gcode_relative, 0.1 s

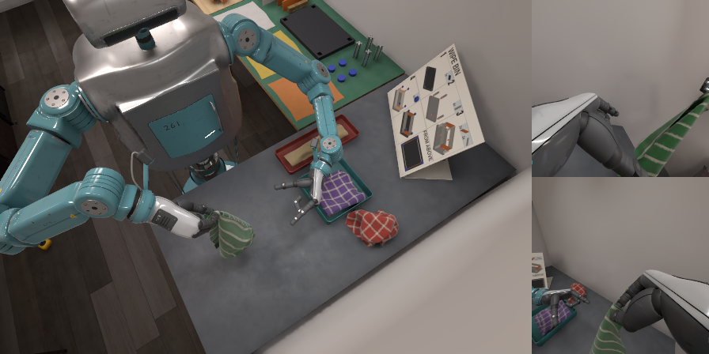R 465 -62 1177, -12 56 -82, 98 21 0, 0, tips 15 40 123, 17 54 124, 7 45 63. L 479 127 1002, -16 -97 -17, -99 16 0, 71, tips 15 12 123, 15 -104 124, 6 -43 75. Base. Camera 719 -42 1781, -40 19 -90, 52 86 -5

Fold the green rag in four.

T2 G91 G1 X-1.0 Y-3.0 Z-3.7 A-1.0 B0.0 C0.0 S63.2
T2 M100 (thumb) 0.0 -3.0 1.0
T2 M100 (index) 0.0 3.0 1.0
